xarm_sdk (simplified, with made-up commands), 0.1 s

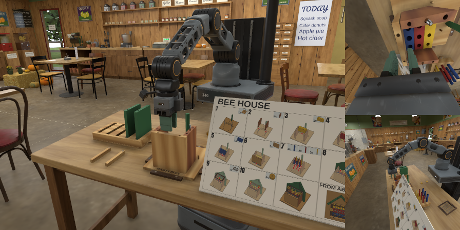R 648 91 177, 1 0 -100, -97 -25 -1, 25. Base. Camera 1210 562 468, -74 -59 -33, -62 78 -3
arm.set_servo_cartesian([648.1, 91.4, 177.0, -179.6, 0.2, -75.7])
arm.set_gripper_position(230)
base.move(0.0, 0.0, 0.0)

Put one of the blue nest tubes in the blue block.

arm.set_servo_cartesian([628.5, 96.4, 213.9, -179.6, 0.2, -70.7])
arm.set_gripper_position(231)
